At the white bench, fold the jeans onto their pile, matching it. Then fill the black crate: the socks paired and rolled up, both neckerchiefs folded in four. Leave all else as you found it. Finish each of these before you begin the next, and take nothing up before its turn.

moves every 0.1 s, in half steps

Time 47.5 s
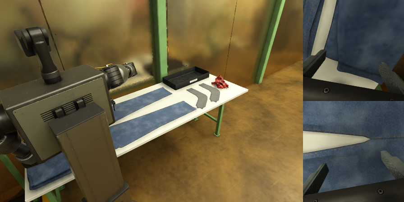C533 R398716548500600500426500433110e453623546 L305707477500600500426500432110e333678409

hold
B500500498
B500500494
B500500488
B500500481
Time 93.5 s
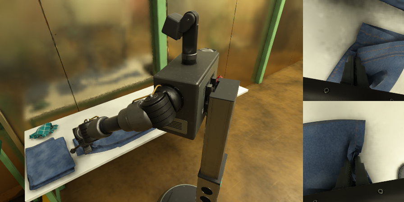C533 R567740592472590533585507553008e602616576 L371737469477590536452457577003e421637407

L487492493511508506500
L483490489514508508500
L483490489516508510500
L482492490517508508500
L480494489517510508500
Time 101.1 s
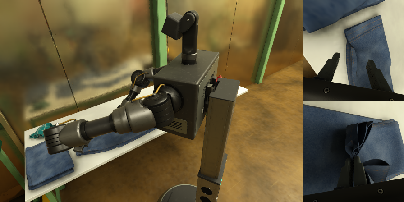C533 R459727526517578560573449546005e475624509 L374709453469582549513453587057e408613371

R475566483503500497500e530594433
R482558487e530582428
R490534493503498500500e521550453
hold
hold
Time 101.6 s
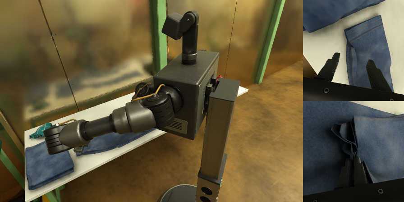C533 R456736524518577562572447545005e481640497 L374710453469582549513453587057e408614371

hold
hold
hold
R496500496497500503500
R489498492494500506500
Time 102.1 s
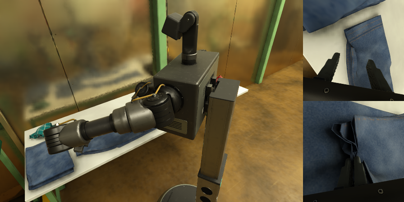C533 R455736523517578561573449546005e481639497 L374709453469582549513453587057e408613371

R486496492494500508500
R486496492494500508510e494494520
R490498493497500506505e503500517
R494498497497500503508
R497498500497500503500
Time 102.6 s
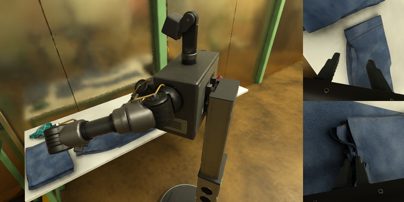C533 R452735522513580558575454547010e480638502 L374710453469582549513453587057e408614371

R497496500497500503520
R499494499499500504500
R499492499499500504508
R496488496496500507500
R496482493493500510509
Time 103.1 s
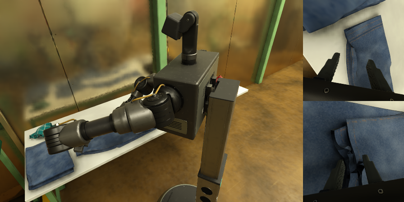C533 R451733521509582556577459548045e480635506 L374710453469582549513453587057e408614371

R497474489490500513500
R497466489492500514508
R499462487492500514500
R501462490492500514500
R508462494487502518500e504456564
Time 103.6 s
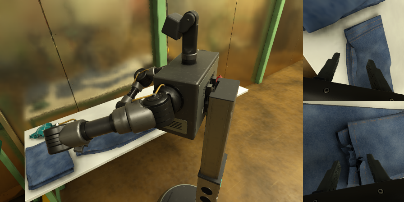C533 R451724518497587549582473551055e479626519 L374710453469582549513453587057e408614371

R516460501483500525504e510446578
R530458513482500527500
R542456520480500528500
R548462525480500528500
R551472525480500528500
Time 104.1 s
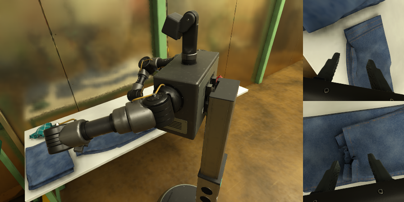C533 R460714522475590535585503553059e486615543 L374709453469582549513453587057e408613371

R552480527484506527500
R555488530489510523500
R559492531490512521500
R564496535490512521500
R568496539490510521500e618528586
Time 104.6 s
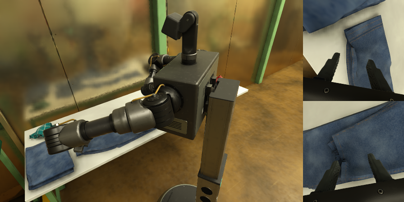C533 R475711530459587529586526544059e503616562 L374710453469582549513453587057e408613371

R569496541490510521500
R561496535492510517500e651526580
R547498527494506514500e647520559
R535498518494504511500e647524542
R531496517496504510500e640526529
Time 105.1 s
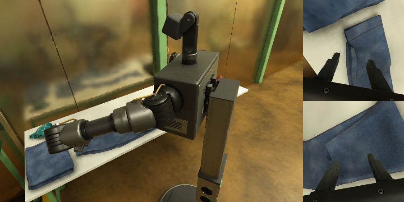C533 R488711538451583527585539536059e539622579 L374709453469582549513453587057e408614371

R525494517497504508500
R513494513
hold
hold
R496500499
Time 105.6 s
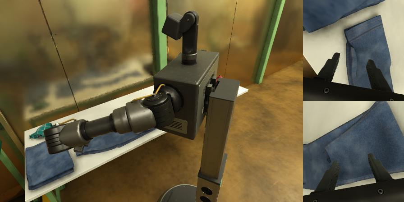C533 R491711540449582527584541535059e553625581 L374710453469582549513453587057e408614371

hold
hold
hold
R503500500
hold
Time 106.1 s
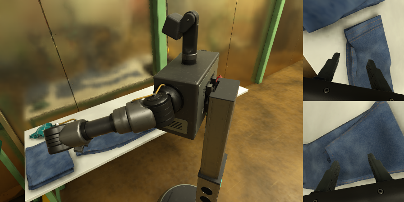C533 R491711540449582527584541535059e553625581 L374709453469582549513453587057e408614371

hold
hold
hold
B500500497
B500500485
B500500468
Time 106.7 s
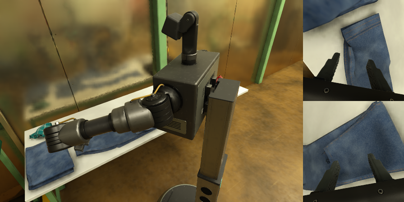C533 R493710540449582528585541533059e556625581 L374710456470582549515453587057e407614374

L501500504 B500500453
R504500504 L504500507 B500500441
B500500435
L503498503 B500500433
B500500436
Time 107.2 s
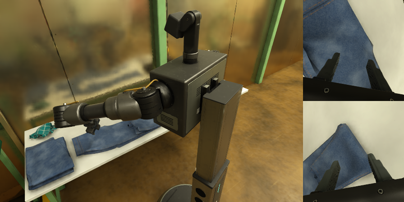C533 R519711550456582538590542514059e590625576 L385710494482582554533453582057e399614406

B500500445
L497500497 B500500458
L497500497 B500500475
R496500499 B501500489
L497500494 B502500492
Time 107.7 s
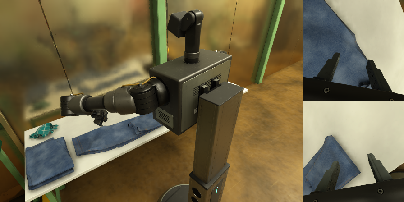C533 R536711552462581543591542502059e609625569 L395709515489582556544453577057e397614426

B504500483
L499500501 B506500470
L503500506 B507500459
R506502503 B509500449
B511499441
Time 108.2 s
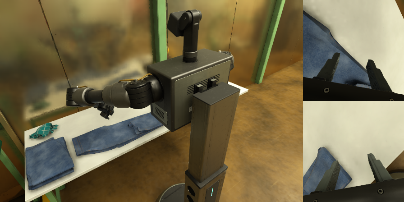C533 R552711556468581549590542489059e624625563 L407710539497582558554453569057e396614446

L501500501 B513499434
R500500500 L501500501 B514499430
B514499425
B515499421
R503500500501500501500 B515499422
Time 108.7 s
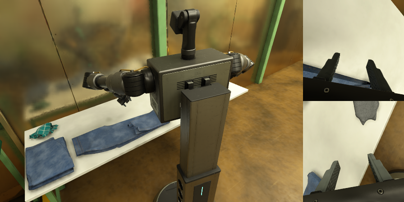C533 R579711557481582555585541467059e654625543 L435710576512582556570453554057e403614493

B515499423
B514499425
B513499429
B512499436
B511499445
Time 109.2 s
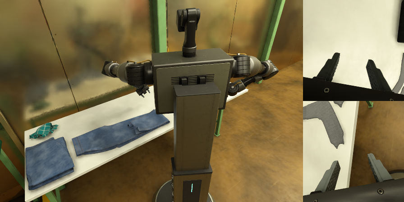C533 R612711548498581558572542444059e678625516 L479710609527582551582453532057e422614535

B509499453
R497498500 B507499464
R497498500 L496498499 B505500475
B503500487
R497498500 L494500497
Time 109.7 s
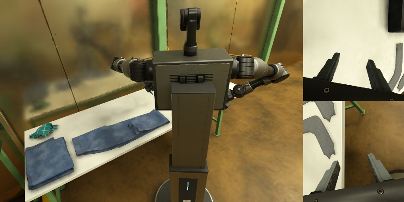C533 R622711544504581558565542437059e685625502 L496709617532582548585453523057e435614553

hold
hold
hold
hold
L469504472496498501500
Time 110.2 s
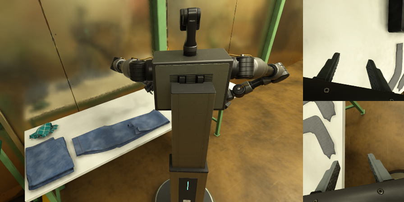C533 R622710544504581558565542437059e685625502 L495710616532582548585453523057e434614552

L436506442494498503500
L418508424493498504500
L416508422492498503500
L421510424492498503500
L424510427492496503500e441484452
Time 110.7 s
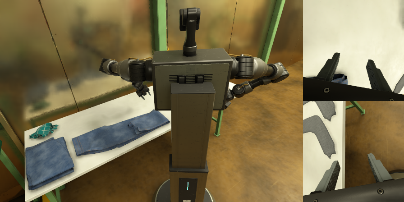C533 R621710544504581558566542437059e685625502 L475712598529586543586457528057e418611542

L424510427490498504500
L422508428490498504500
L421508427492498503500
L422508425493496504500e443500429
L421510424493496504500
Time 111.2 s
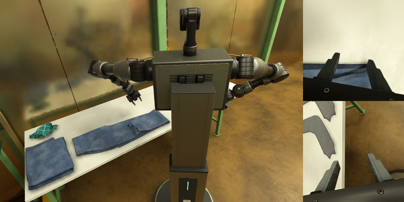C533 R622710544504581558566542437059e685625502 L455714579524590537587463534057e403608527

L421510427492498503500
L421508427490498504500
L422508425490498504500
L422510425492498503500
L419510425492496503497
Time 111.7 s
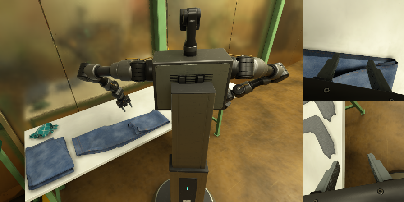C533 R622710544504581558566542437059e685625502 L435716560521593531587468538057e392606509

L421508427493496504500
L421508427492498506500
L424508427492498503500
L421508427492496503500
L419508425490496504500
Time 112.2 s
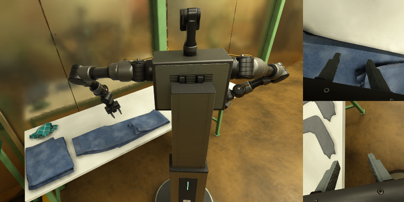C533 R622710544504581558566542437059e685625502 L414718542517595525587474542054e386602492

L421508424492498506500
L421508424493498504500
L421508424492496503500
L422508428492496503500
L421508427492498506500
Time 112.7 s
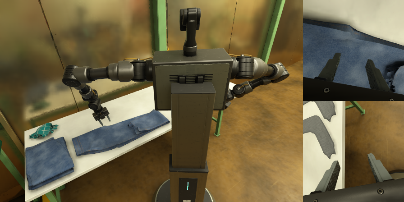C533 R622710544504581558566542437059e685625502 L394721523513598518586480546054e384598480

L421508427492498506500
L421508427493498504500
L422508425492496503500
L422506425490496504500e497492497
L421506427492496506500
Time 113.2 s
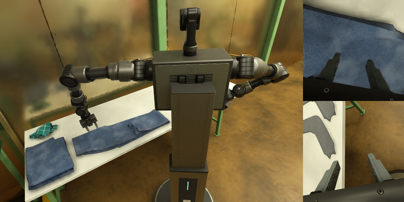C533 R622710544504581558566542437059e685625502 L375722506509599512586486549054e383596475

L421508427493498504500
L421508427493498504500
L419506425492498506500
L419506425492496506500
L425510431492498503500
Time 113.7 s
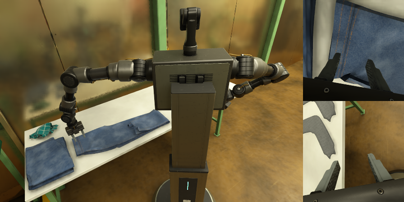C533 R622710544504581558566542437059e685625502 L355724487505600505585493552054e384598478

L452520455e507548524
L480532480e507550513
L494540494e507550504
L496542496501498501500
L499544496
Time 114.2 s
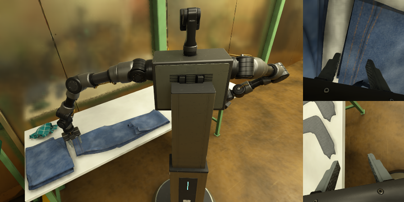C533 R622710544504581558565542437059e685625502 L348733481505600503585494553054e386611482

L496540499
L496540499500500500500
L497538497
L500524497
L500508497
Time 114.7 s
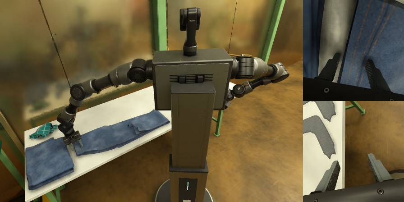C533 R622710544504581558566542437059e685625502 L348741481506600504585493553054e389623481

L501504499500500500500
hold
hold
L500504500501500496497
L501504501504500493500
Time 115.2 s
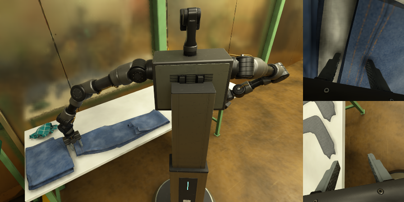C533 R622710544504581558566542437059e685625502 L348741481508600505584491553054e389624480

L503504500504500493494
L501504499504500493492
L501502499503500494500
L500502500503500497494
L503504503501500499500
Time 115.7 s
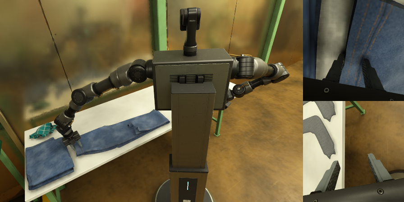C533 R622710544504581558566542437059e685625502 L348741481513599508584485553038e390629476

L506504503501500499495
L507502504503500497500
L507504504501500499494
L506504506
L506504506497500503493
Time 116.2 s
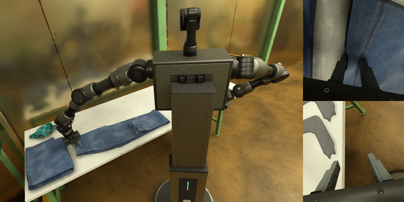C533 R622710544504581558566542437059e685625502 L350741482514599509584483552027e390629476

L506504506496500504500
L507502504496500507494
L507504504496500507500
L507504504496500507493
L506504503494500506500
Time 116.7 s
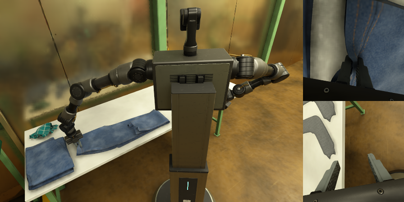C533 R622710544504581558566542437059e685625502 L351740483508600506584490553011e388622481

L507504504494500506496
L506504503494500506500
L507506501496500504495
L506504500497500503495
L506506503497500503500
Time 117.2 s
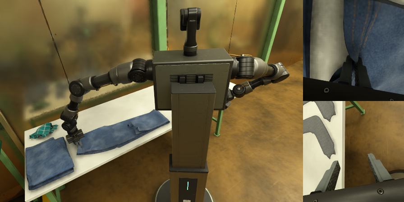C533 R622710544504581558566542437059e685625502 L352740483504600503585495553007e387618484

L504506501
hold
hold
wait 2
Le503506508
hold
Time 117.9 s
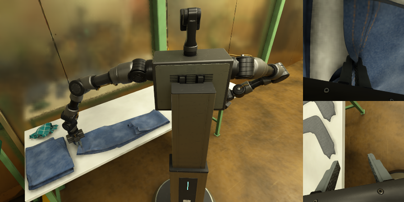C533 R622710544504581558566542437059e685625502 L352740483503600502585496553007e387617484

L504490504499500501500
L508458506
L513434507497500503500
L517422508
L524422510499502501500
